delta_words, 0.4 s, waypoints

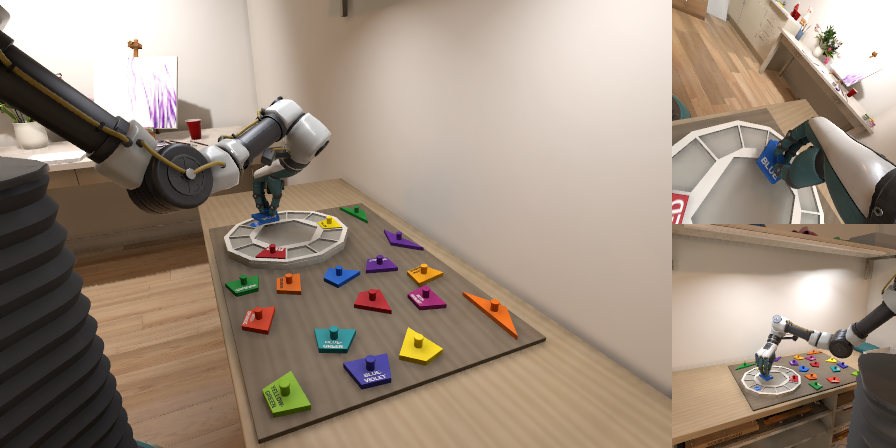R -172 328 870, -11 99 7, -80 -13 59, 4, tips 14 36 125, 24 58 126, 6 54 125, -10 40 64, -22 39 57. Base. Camera 407, -1 39 92, 100 3 0

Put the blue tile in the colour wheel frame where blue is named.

R left 43 down 4 away 40 tipaway 3 ccw 22 tipright 1 close 4t501504499i499496498m500500500r500500500l501500500 B500500501
